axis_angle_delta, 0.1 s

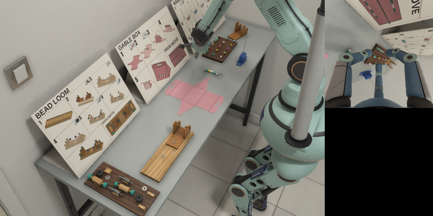R 488 -166 118, 30 -60 -74, 10 -76 65, 38, tips 0 -27 146, 23 13 146, -24 14 147. Base. Camera -89 1095 1070, 38 -60 -71, -85 -53 0

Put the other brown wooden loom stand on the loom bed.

position: 0.3 -6.9 -0.3; rotation: 0.12 -0.27 -0.96 11.3; index: 0.0 0.0 0.0; middle: 0.0 0.0 0.0
